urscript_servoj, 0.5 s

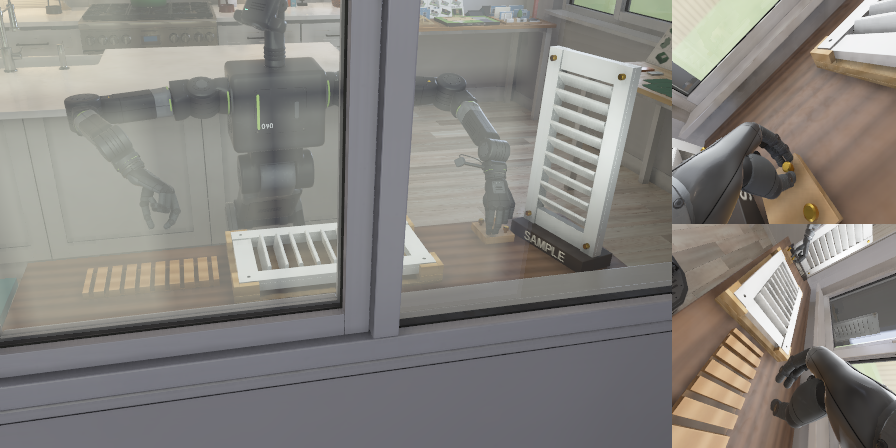R joints 68 85 -63 105 112 -54 -74, 456 -381 943, 41 -10 -91, 23 97 0, 23, tips 15 28 125, 24 65 125, 6 66 126, -10 40 66, -22 39 59. L joints 78 84 -92 84 104 -35 -21, 468 527 822, 0 0 -100, -97 23 0, 13, tips 15 -33 125, 23 -61 125, 7 -61 125, -10 -40 67, -21 -39 60. Torso joints 255. Base. Camera 1936 -357 1653, -86 25 -45, 27 96 1
servoj([1.1823, 1.4918, -1.1010, 1.8383, 1.9565, -0.9370, -1.2893]) # right
rq_move(194) # right
set_thumb([0.015, 0.028, 0.125]) # right
set_index([0.024, 0.065, 0.125]) # right
set_middle([0.006, 0.066, 0.126]) # right
set_ring([-0.010, 0.040, 0.066]) # right
set_little([-0.022, 0.039, 0.059]) # right
servoj([1.3528, 1.4618, -1.6127, 1.4647, 1.8123, -0.6192, -0.3734]) # left
rq_move(222) # left
set_thumb([0.015, -0.033, 0.125]) # left
set_index([0.023, -0.061, 0.125]) # left
set_middle([0.007, -0.061, 0.125]) # left
set_ring([-0.010, -0.040, 0.067]) # left
set_little([-0.021, -0.039, 0.060]) # left
set_torso([0.255])
set_base([0.000, 0.000, 0.0000])

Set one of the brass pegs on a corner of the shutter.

set_thumb([0.014, 0.027, 0.125]) # right
set_index([0.024, 0.066, 0.125]) # right
set_little([-0.021, 0.039, 0.059]) # right
servoj([1.3443, 1.4590, -1.6155, 1.4616, 1.8151, -0.6077, -0.3775]) # left
rq_move(255) # left
set_thumb([0.016, -0.045, 0.121]) # left
set_index([0.023, -0.056, 0.124]) # left
set_middle([0.006, -0.057, 0.124]) # left
set_ring([-0.010, -0.040, 0.064]) # left
set_little([-0.021, -0.039, 0.058]) # left
